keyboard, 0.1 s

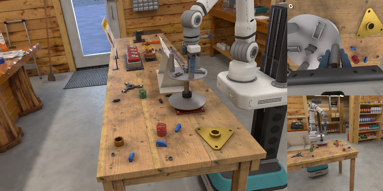R 187 389 1011, 0 100 2, 14 2 -99, 26. Base. Camera 638, -4 45 89, 100 9 0

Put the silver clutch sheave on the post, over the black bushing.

> f10 x25
